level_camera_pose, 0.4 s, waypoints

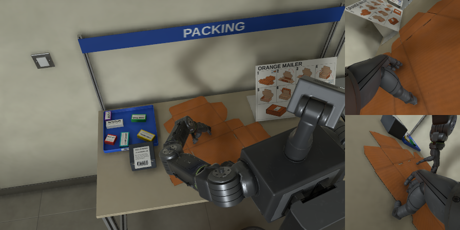R 175 1326 742, -6 100 6, -67 -9 74, 30, tips 14 10 91, 13 68 92, 5 37 63, -8 34 56, -18 33 50. L 87 1314 959, 2 100 3, -83 3 -56, 81, tips 12 9 103, 18 -89 104, 3 -90 105, -11 -90 102, -24 -88 86. Base. Camera 1327, -4 76 65, 100 5 0
R544832435494600506433491574030t500500500i500500500m500500500r500500500l500500500 L522828490502600503417503444081t500500500i500500500m500500500r500500500l500500500 B500500500

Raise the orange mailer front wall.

R543828436488598514434482573028t499502500m499500499r501500499 L522831490500600500417500444073t501496500m498501502
